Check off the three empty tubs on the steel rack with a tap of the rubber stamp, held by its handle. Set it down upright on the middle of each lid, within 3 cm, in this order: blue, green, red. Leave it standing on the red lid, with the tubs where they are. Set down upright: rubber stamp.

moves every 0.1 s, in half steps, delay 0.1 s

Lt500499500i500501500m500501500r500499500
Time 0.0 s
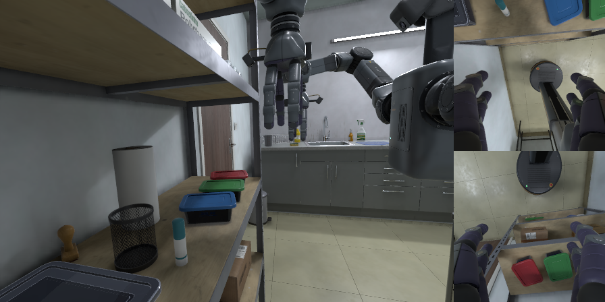C508 R575518471500600500462500407152t522413676i522587676m478587676r478413676e667433522 L532501367500600500537500593151t522588676i522412676m478412676r478588676e590455280

L497504498502500504500t500491500i500509500m500509500r500491500
L488510496505502511500t500488500i500512500m500512500r500488500
L479518492509502518500t500489500i500511500m500511500r500489500
L471524489513502526500t500492500i500511500m500511500r500489500
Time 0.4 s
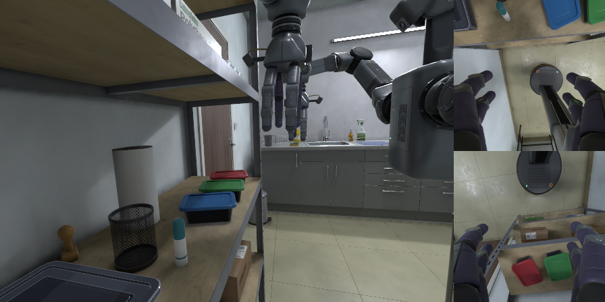C508 R575518472500600500462500407152t522413676i522587676m478587676r478413676e667433522 L529503367492600504538499592133t522576676i522424676m478424676r478576676e590461277

L471524489512504528500t500495500i500511500m500511500r500489500
L477518494508504520500t500495500i500511500m500511500r500489500
L482514497504502515500t500494500i500511500m500511500r500489500
L486512500505502513500t500493500i500511500m500511500r500489500
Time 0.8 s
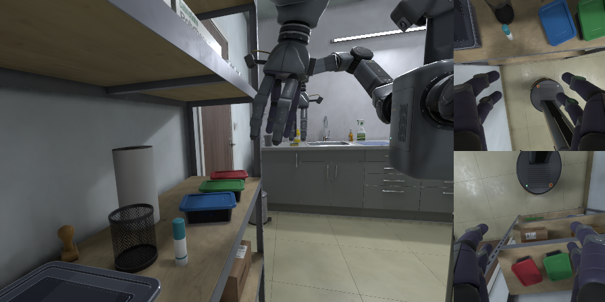C508 R575518471500600500462500407152t522413676i522587676m478587676r478413676e667433522 L523508365476596512541499591112t522568676i522437676m478437676r478563676e587483272

L486510500505502513500t500492500i500511500m500511500r500489500e454640517
L480516498507502517500t500492500i500512500m500512500r500489500e468636524
L471522492510502521500t500491500i500512500m500512500r500488500e490624525
L466522489511502527500t500491500i500512500m500512500r500488500e510618524
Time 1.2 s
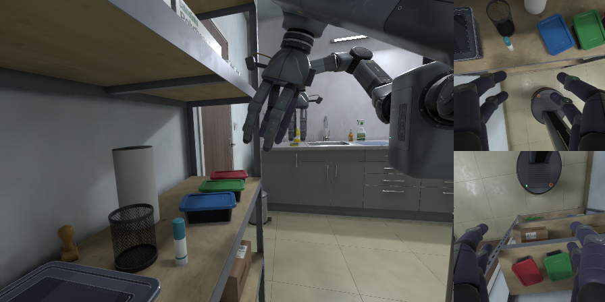C508 R575518471500600500462500407152t522413676i522587676m478587676r478413676e667433522 L518511365464592519543498590088t522558676i522451676m478451676r478549676e580513277

L461522490513502531500t500491500i500505500m500505500r500495500
L454524492514502532500t500491500i500505500m500505500r500495500
L449526493513502534500t500489500i500504500m500504500r500496500
L440524492515504535500t500498499i500505499m500505499r500495499
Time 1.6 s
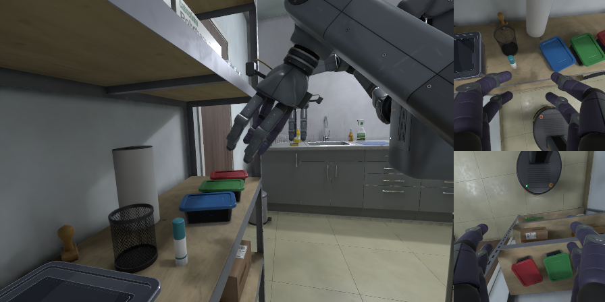C508 R575518471500600500462500407152t522413676i522587676m478587676r478413676e667433522 L507516364445578529545498589068t522546676i522459676m478459676r478542676e588538283

L430524493515504535500t500489498i500519496m500519496r500481496
L421524494515502535500t500499500i500502500m500502500r500498500
L412522497513502534500t500488499i500512498m500512498r500488498
L401522499511502530500t500500501i500491502m500491502r500509502e519540533
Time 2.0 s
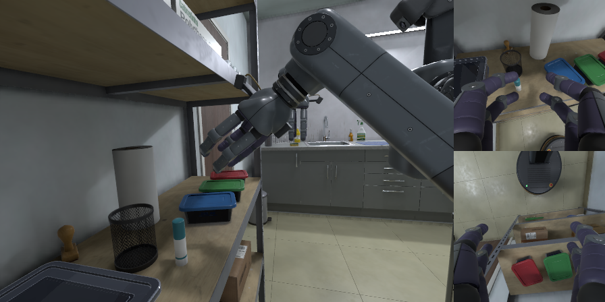C508 R575518471500600500462500407152t522413676i522587676m478587676r478413676e667433522 L489520363429559538547500588052t522539675i522468675m478468675r478532675e598553290

L394522502510502524500e492524529
L392522505507502517500e474510521
L393522506505502511500e456496518
L393520506e446488518
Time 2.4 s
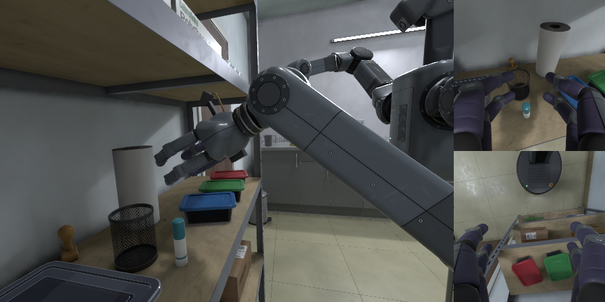C508 R575518471500600500462500407152t522413676i522587676m478587676r478413676e667433522 L466525363423548542549501587059t522539676i522461676m478461676r478539676e593556295

L395522507e437482520
L395522507500500500500e434478522
L395522507498498496500e428474530
L394524509497498493500e425470538
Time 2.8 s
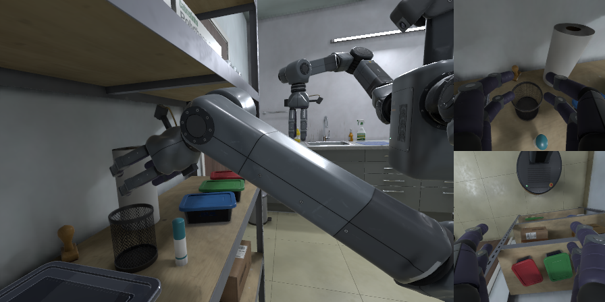C508 R575518471500600500462500407152t522413676i522587676m478587676r478413676e667433522 L443530365423549542549501587059t522539676i522461676m478461676r478539676e578551301

L394526509496498492500e424468547
L395526507495498489500e424464554
L396526506495498489500e423458558
L402524505495498489500e427452564
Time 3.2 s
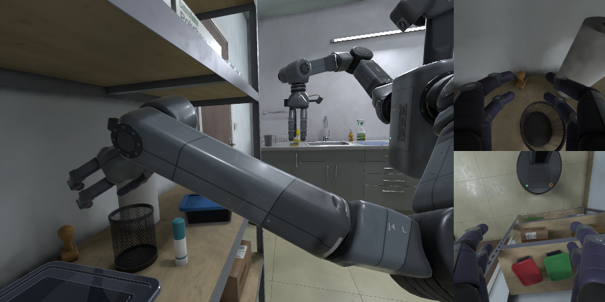C508 R575518471500600500462500407152t522413676i522587676m478587676r478413676e667433522 L420536367428556540548500588059t522539676i522461676m478461676r478539676e560543313

L422520504494496491500e441454554
L444512503496496492500e458462539
L472506498
L492498494
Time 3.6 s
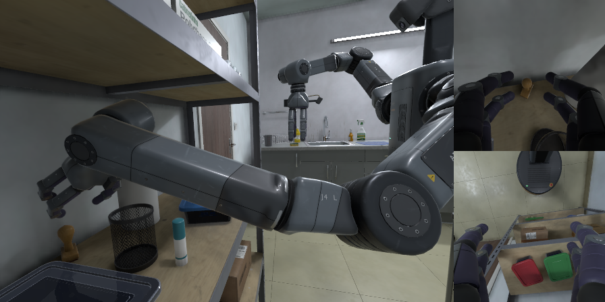C508 R575518472500600500462500407152t522413676i522587676m478587676r478413676e667433522 L407540369431562537547499588059t522539676i522461676m478461676r478539676e551536323

hold
L499498497
Lt500496500i500504500m500504500r500496500
L492508504t500496499i500505499m500505499r500495499
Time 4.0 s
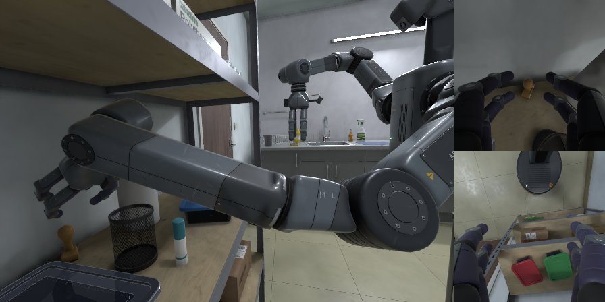C508 R575518471500600500462500407152t522413676i522587676m478587676r478413676e667433522 L407540368430561537547500588058t522538676i522462676m478462676r478539676e551535323

L484518509t500488497i500518496m500518496r500482496
L471536514t500498500i500503500m500503500r500497500
L457550519t500490498i500514497m500514497r500486497
L455554522t500504502i500493502m500493502r500506502
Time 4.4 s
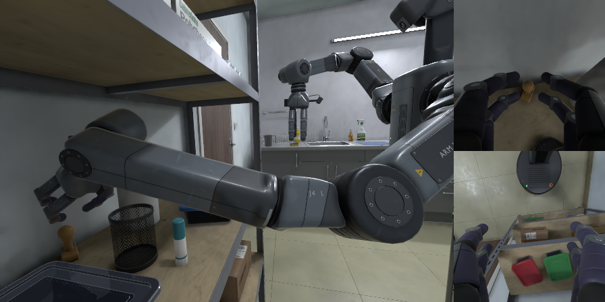C508 R575518471500600500462500407152t522413676i522587676m478587676r478413676e667433522 L401547371431562537547500588039t522531675i522472675m478472675r478528675e548533328

L459548520
L470536516r500509502
L480522511t500502500
L491510503
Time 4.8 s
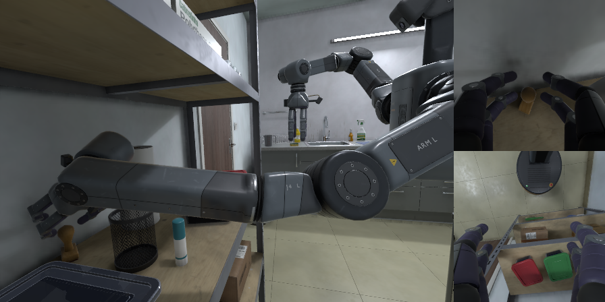C508 R575518471500600500462500407152t522413676i522587676m478587676r478413676e667433522 L393556375431562537547500588049t522534676i522466676m478466676r478533676e544529335

hold
L500500500
hold
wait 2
L496504502t500499500i500502500m500502500r500499500
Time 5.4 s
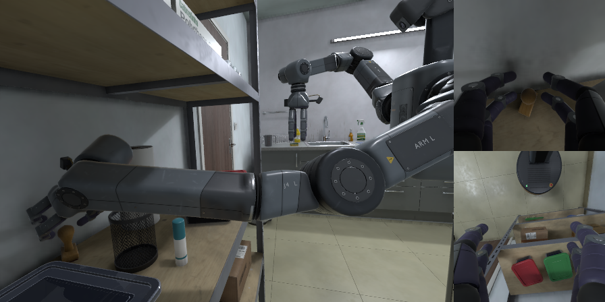C508 R575518471500600500462500407152t522413676i522587676m478587676r478413676e667433522 L393556375430561537547500588049t522534676i522466676m478466676r478534676e544529336

L492510504t500496499i500506499m500506499r500494499
Lt500497500i500503500m500503500r500497500
Lt500490500i500510500m500510500r500490500
Lt500489500i500511500m500511500r500489500
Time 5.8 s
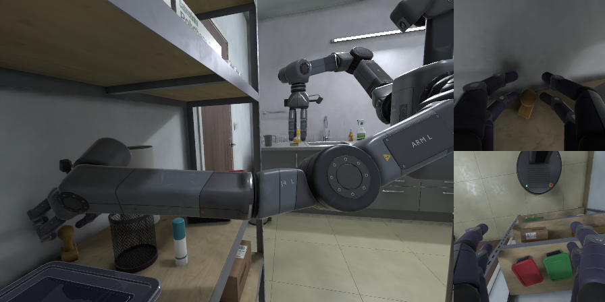C508 R575518471500600500462500407152t522413676i522587676m478587676r478413676e667433522 L392558376430561537547500588042t522531675i522470676m478470676r478530676e543528337

Lt500489500i500512500m500512500r500488500
Lt500499500i500503499m500503499r500497499
L500500500t500499499i500505498m500508497r500492497
Lt500496497i500509495m500514494r500487494
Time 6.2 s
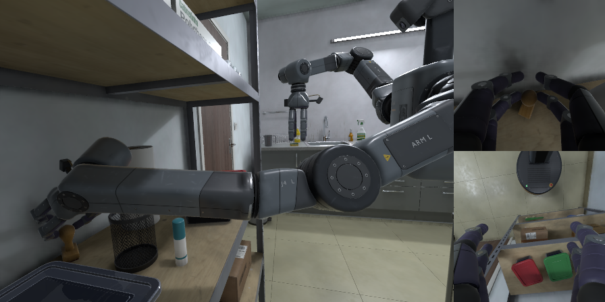C508 R575518471500600500462500407152t522413676i522587676m478587676r478413676e667433522 L392558375430561537547500588022t522521676i522481675m478476677r478524676e543528337

Lt500494497r500486495
hold
hold
hold
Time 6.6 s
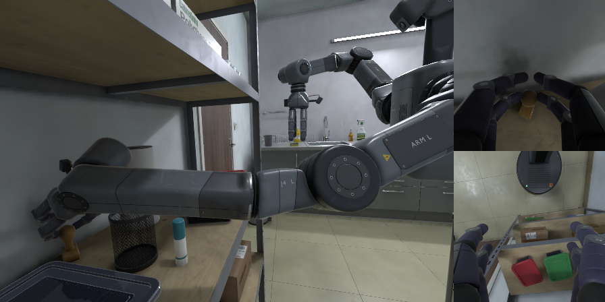C508 R575518471500600500462500407152t522413676i522587676m478587676r478413676e667433522 L392558375430561537547500588007t522516672i522489671m478477675r478523675e543528337

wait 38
L500498500
L500490500
L504478501500502500500
L511458505498504499500
L520444509498506499500
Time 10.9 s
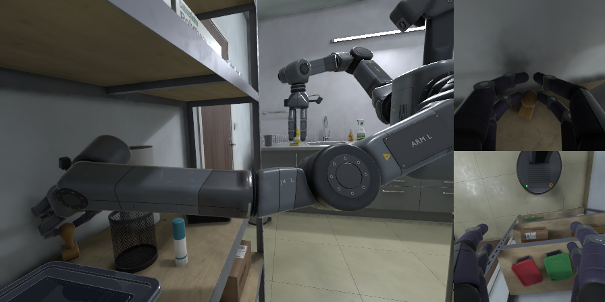C508 R575518471500600500462500407152t522413676i522587676m478587676r478413676e667433522 L392555376431561538547500588007t522516672i522489671m478477675r478523675e543527336

L540432520500512500500e510514482
L559434527500518500500e518526478
L576452534500524500500e525536471
L590478538501530498500e530542467
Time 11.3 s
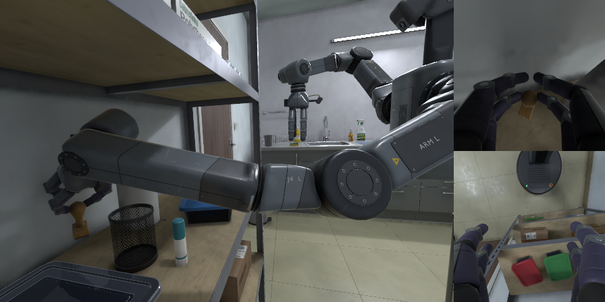C508 R575518471500600500462500407152t522413676i522587676m478587676r478413676e667432522 L403540381434561544556501583007t522516672i522489671m478477675r478523675e547532331

L597498538501534498500e534546468
L597502536501534498500e535542471
L599504537501532498500e534538472
L599500540501528498500e534536475
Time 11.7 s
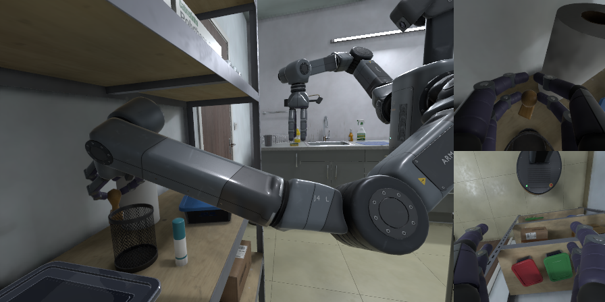C508 R575518471500600500462500407152t522413676i522587676m478587676r478413676e667433522 L424539389446562558574501568007t522516672i522489671m478477675r478523675e554542324

L598496544501524498500e531532480
L596494547501522498500e529528483
L593494552501518498500e529526486
L590496556501514498500e527524489
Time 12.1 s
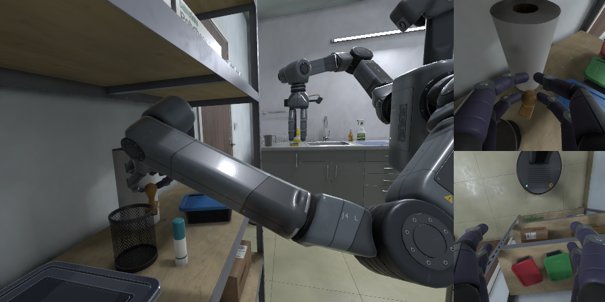C508 R575518471500600500462500407152t522413676i522587676m478587676r478413676e667433522 L446538399457561566584500555007t522516672i522489671m478477675r478523675e562549319

L591496558501510498500e526524491
L590494560500508500500e523522494
L587494560500508500500e520518499
L583496560e518516503
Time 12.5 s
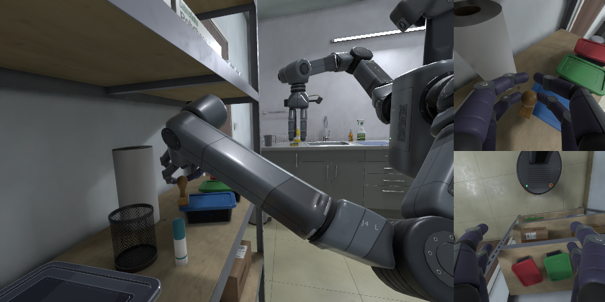C508 R575518471500600500462500407152t522413676i522587676m478587676r478413676e667433522 L466537412461561569587501549007t522516672i522489671m478477675r478523675e567554318

L567504551501504498500e515516503
L550514540e514516505
L527520521
L510520507
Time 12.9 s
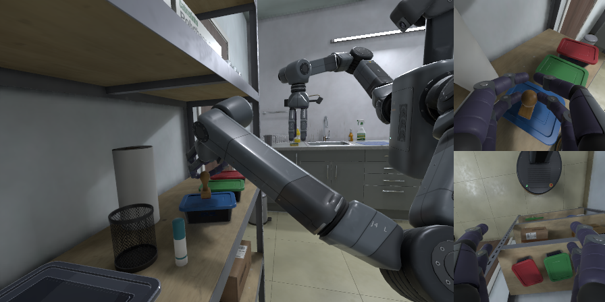C508 R575518471500600500462500407152t522413676i522587676m478587676r478413676e667433522 L479539423463561569588500547007t522516672i522489671m478477675r478523675e571557318

hold
L500504500
hold
hold
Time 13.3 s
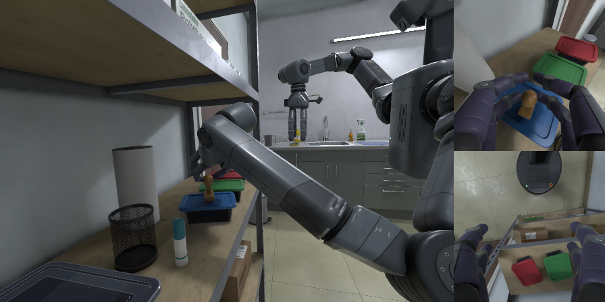C508 R575518471500600500462500407152t522413676i522587676m478587676r478413676e667433522 L480541423463561570588500547007t522516672i522489671m478477675r478523675e572557318

hold
hold
hold
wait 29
L496506499
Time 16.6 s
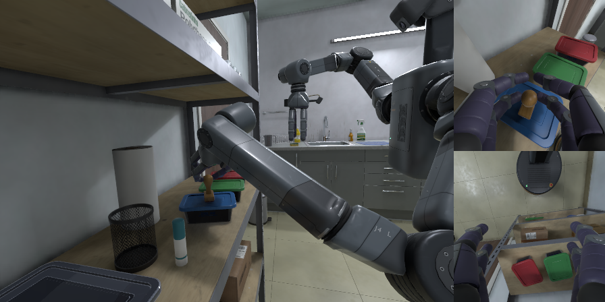C508 R575518471500600500462500407152t522413676i522587676m478587676r478413676e667433522 L480541423463561570588500547007t522516672i522489671m478477675r478523675e572557318

L494512498
L496514499
L500512500
L500510500
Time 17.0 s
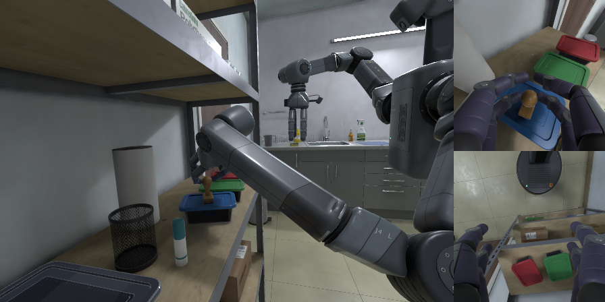C508 R575518471500600500462500407152t522413676i522587676m478587676r478413676e667433522 L479543423463561570588500547007t522516672i522489671m478477675r478523675e572558317

L500510500498500499500
hold
hold
hold
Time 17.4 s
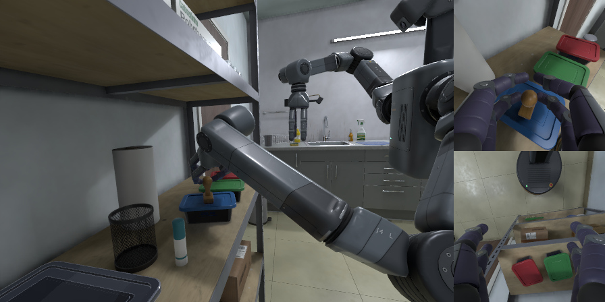C508 R575518471500600500462500407152t522413676i522587676m478587676r478413676e667433522 L479543423463561570588500547007t522516672i522489671m478477675r478523675e572558317

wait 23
L499508502
L499496502
L499482504
L507468529e481494521
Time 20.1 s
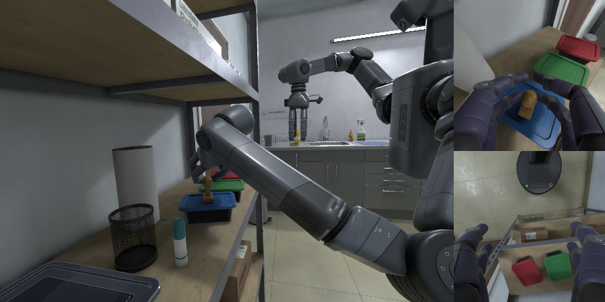C508 R575518471500600500462500407152t522413676i522587676m478587676r478413676e667433522 L479541423463562570588500547007t522516672i522489671m478477675r478523675e571557318

L516464557500502500500e472494537
L523476582e471496548
L528492597500502500500e476500556
L527498604e478502560
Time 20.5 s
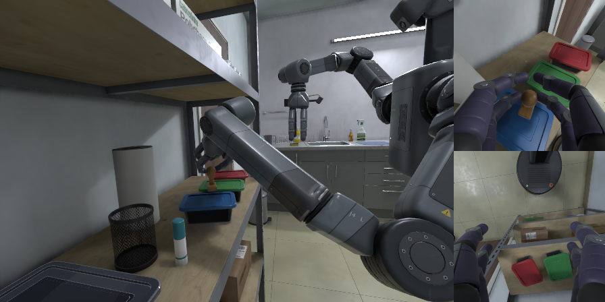C508 R575518471500600500462500407152t522413676i522587676m478587676r478413676e667433522 L483537439464562570589500546007t522516672i522489671m478477675r478523675e565556328

L527498604502502501500e479500561
L528502600502504501500e484498562
L525508590e489500558
L519524560e500506534
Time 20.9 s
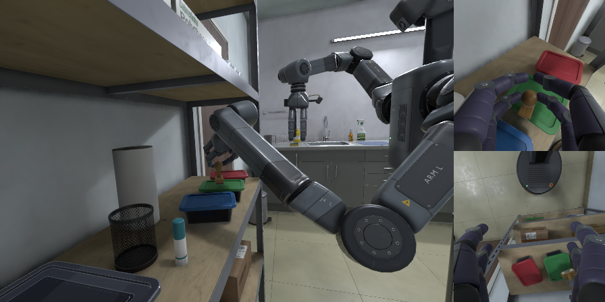C508 R575518471500600500462500407152t522413676i522587676m478587676r478413676e666432522 L489537462465562571590500544007t522516672i522489671m478477675r478523675e561556341

L511536527500500500500e510512510
L503532507e511512498
L499518497e508508496
hold
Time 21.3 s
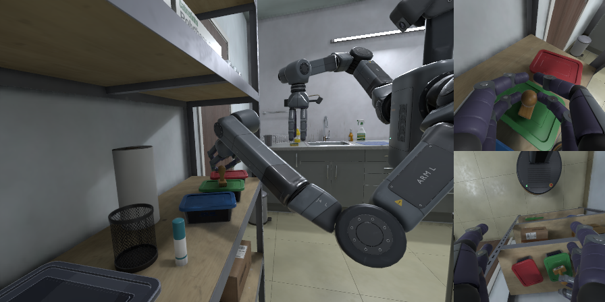C508 R575518471500600500462500407152t522413676i522587676m478587676r478413676e667433522 L490543465465561571590500544007t522516672i522489671m478477675r478523675e563558343

L498506499
hold
L500506500
hold
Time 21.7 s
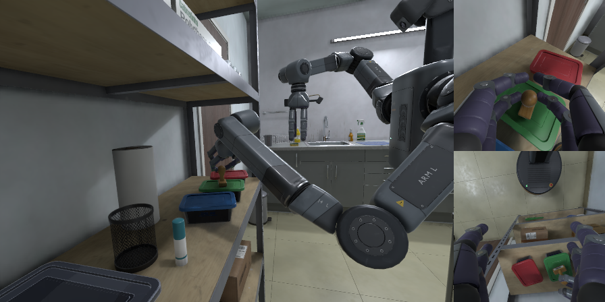C508 R575518471500600500462500407152t522413676i522587676m478587676r478413676e667433522 L490543465465561571590500544007t522516672i522489671m478477675r478523675e563558343

hold
hold
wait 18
L498492499
L499480504
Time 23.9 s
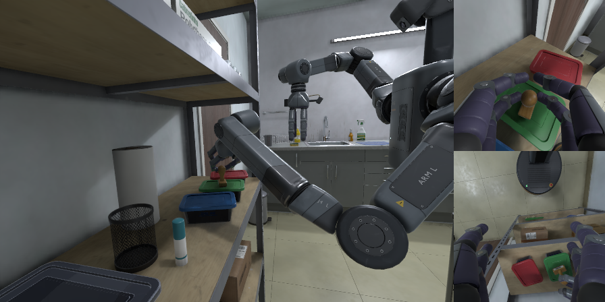C508 R575518471500600500462500407152t522413676i522587676m478587676r478413676e667433522 L490542465465562571590500544007t522516672i522489671m478477675r478523675e562558343

L504468529500502500500
L511466558500504500500e479482551
L517478585500504500500e482482568
L518492600500504500500e487484574
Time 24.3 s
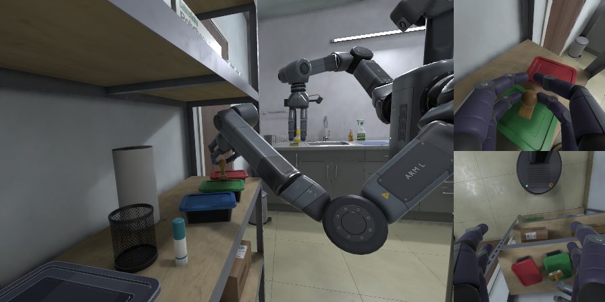C508 R575518471500600500462500407152t522413676i522587676m478587676r478413676e667433522 L492536477467562572591500542007t522516672i522489671m478477675r478523675e558554353

L519498606500504500500e491482576
L519500606502504501500e494478576
L517502602502504501500e497478574
L517508592502504501500e502480567
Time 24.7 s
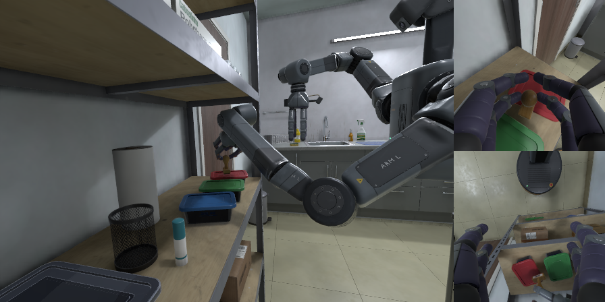C508 R575518471500600500462500407152t522413676i522587676m478587676r478413676e667432522 L496537500470562572592500539007t522516672i522489671m478477675r478523675e557549369

L513522562e507494539
L505536528e511508512
L501532506
L499518497
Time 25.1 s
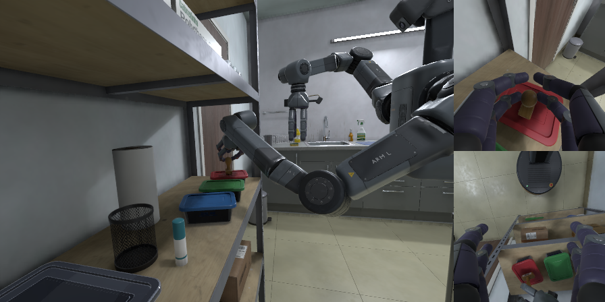C508 R575518472500600500462500407152t522413676i522587676m478587676r478413676e667432522 L498543509470562573593500538007t522516672i522489671m478477675r478523675e558549375

L499508497500502500500
hold
hold
hold
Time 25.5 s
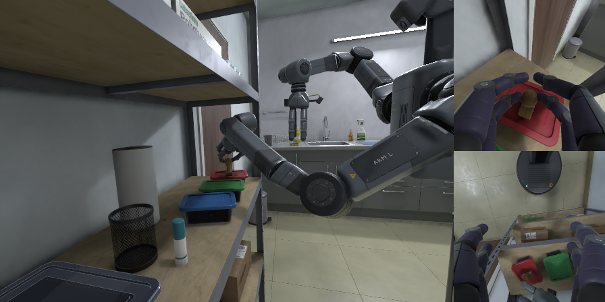C508 R575518471500600500462500407152t522413676i522587676m478587676r478413676e667432522 L498543509471561573593500537007t522516672i522489671m478477675r478523675e558549374

hold
hold
hold
hold
hold
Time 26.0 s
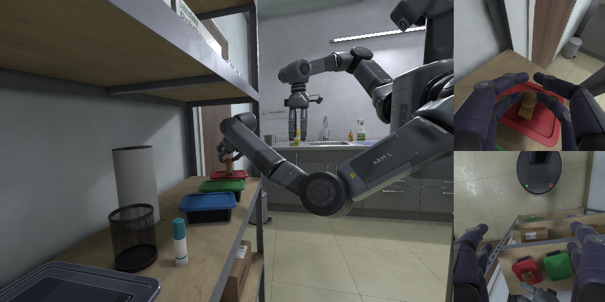C508 R575518471500600500462500407152t522413676i522587676m478587676r478413676e667432522 L498543509471561573593500537007t522516672i522489671m478477675r478523675e558549374

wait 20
L498504499t500501500i500499501m500512496r500488496
L498502499t500505502i500492503m500505498r500495498
L498500499t500516503i500480504m500492500r500508500
Lt500517503i500478504m500489501r500511501
Lm500488501r500512501
Lm500493500r500507500
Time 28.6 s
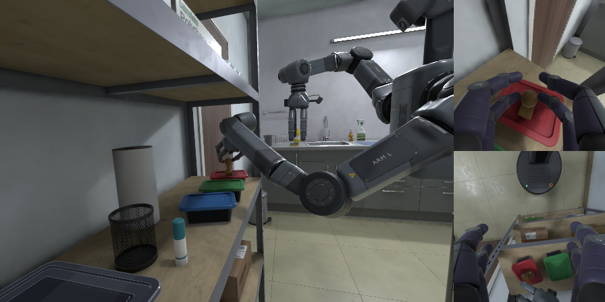C508 R575518471500600500462500407152t522413676i522587676m478587676r478413676e667432522 L498543509471562573593500537042t522532676i522470675m478469676r478531676e558549374

Lt500502500m500498500r500502500
Lt500504500i500495500m500497500r500503500
L502496494t500512500i500487500m500489500r500511500
L506488485t500512500i500487500m500488500r500512500
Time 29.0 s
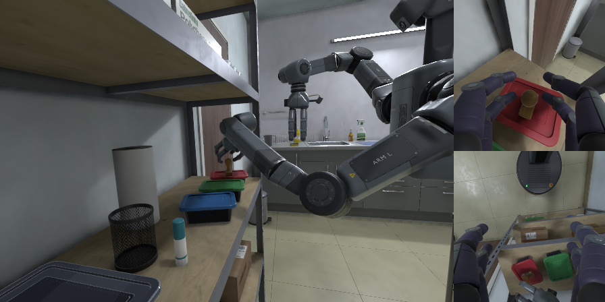C508 R575518471500600500462500407152t522413676i522587676m478587676r478413676e667432522 L498543509471562573593500537053t522536676i522464676m478464676r478536676e558549374

L512478472t500509500
L517470461
L522470444m500498500e501514464
L527476433e505520455
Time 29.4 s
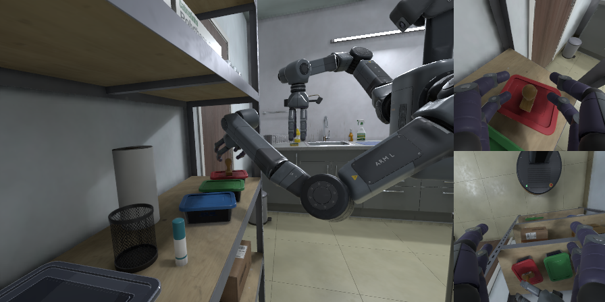C508 R575518471500600500462500407152t522413676i522587676m478587676r478413676e667433522 L501538502471561573593500537075t522547676i522453676m478453676r478547676e558551368

L527486436e506518453
L523492446e507514459
L516498463
L508498479
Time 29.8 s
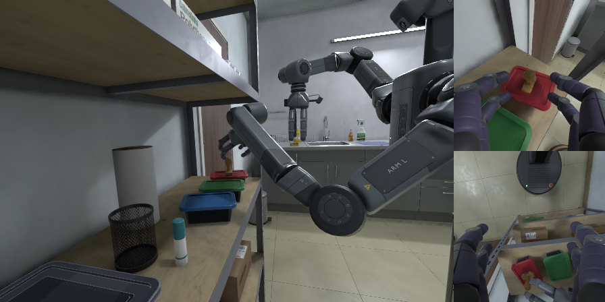C508 R575518471500600500462500407152t522413676i522587676m478587676r478413676e667433522 L506535489471561573593500537076t522547676i522453676m478453676r478547676e559555359

L504500491
L501500498
hold
hold
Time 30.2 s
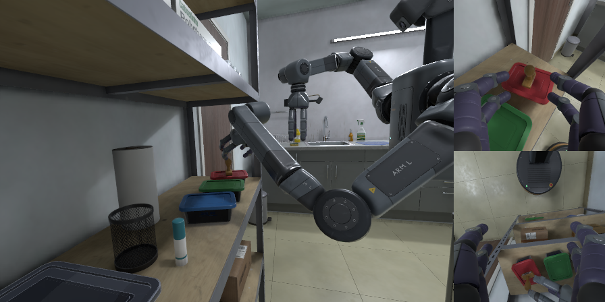C508 R575518471500600500462500407152t522413676i522587676m478587676r478413676e667433522 L507535487471562573593500537076t522547676i522453676m478453676r478547676e559555358

hold
hold
hold
hold
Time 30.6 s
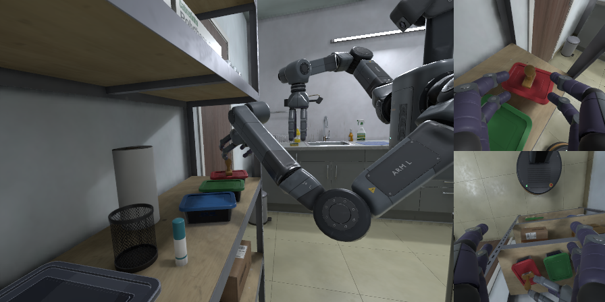C508 R575518471500600500462500407152t522413676i522587676m478587676r478413676e667433522 L507535487471562573593500537076t522547676i522453676m478453676r478547676e559555358

hold
hold
hold
hold
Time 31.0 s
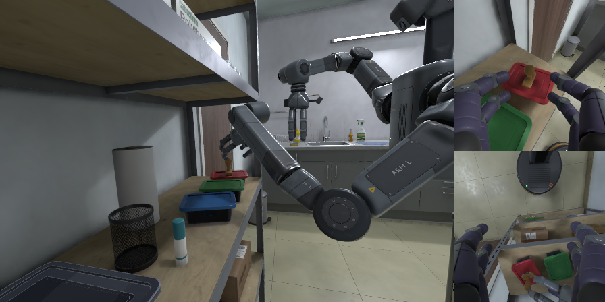C508 R575518471500600500462500407152t522413676i522587676m478587676r478413676e667433522 L507535487471562573593500537076t522547676i522453676m478453676r478547676e559555358

done
